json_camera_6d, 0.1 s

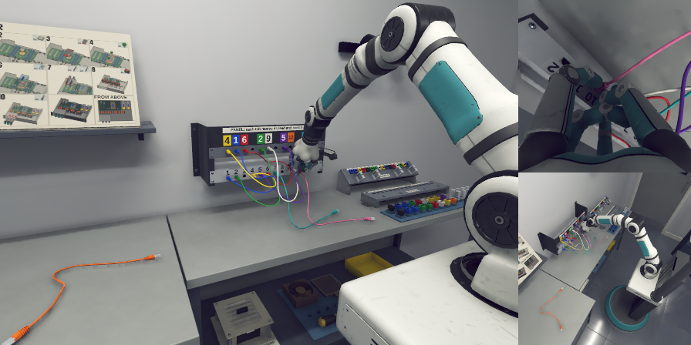R 160 -9 1071, -14 70 70, -96 8 -27, 16, tips 0 -19 140, -14 5 115, 11 13 145, -7 11 145, 20 7 90. Base. Camera 1308, 2 -96 -27
{"arm": {"position": [0.160, -0.009, 1.071], "rotation": [0.243, 0.712, -0.658, -0.959, 0.077, -0.271], "gripper": 0.016, "thumb": [0.000, -0.019, 0.140], "index": [-0.014, 0.005, 0.115], "middle": [0.011, 0.013, 0.145], "ring": [-0.007, 0.011, 0.145], "little": [0.020, 0.007, 0.090]}, "base": [0.000, 0.000, 0.000]}

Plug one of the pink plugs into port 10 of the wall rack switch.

{"arm": {"position": [0.160, -0.008, 1.072], "rotation": [0.241, 0.712, -0.660, -0.960, 0.077, -0.268], "gripper": 0.020, "thumb": [0.000, -0.017, 0.137], "index": [-0.018, 0.006, 0.107], "middle": [0.010, 0.014, 0.146], "ring": [-0.014, 0.015, 0.145], "little": [0.020, 0.007, 0.093]}, "base": [0.000, 0.000, 0.000]}
